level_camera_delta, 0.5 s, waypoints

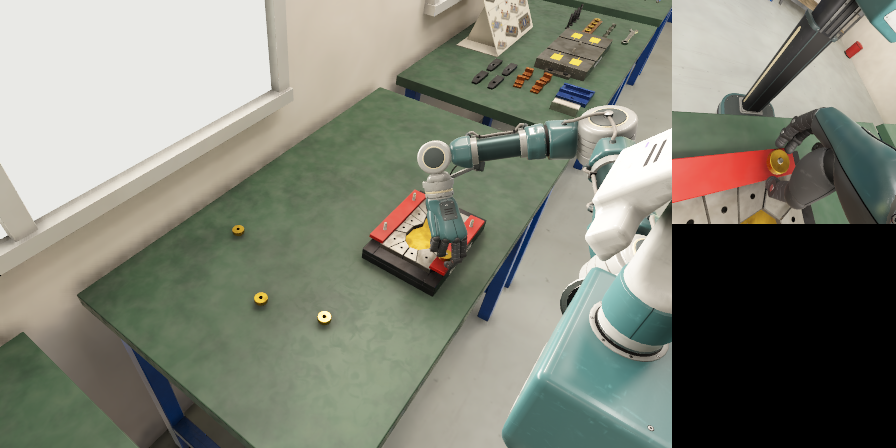R 266 780 728, -1 100 0, 30 0 -96, 37, tips 16 21 124, 24 73 125, 7 73 126, -10 40 66, -21 39 59. Base. Camera 1696, 2 69 72, 100 -2 0

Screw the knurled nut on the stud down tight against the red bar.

R501500500501384499493t499503500i500496500m500495499r500500500l500500500 B500500500
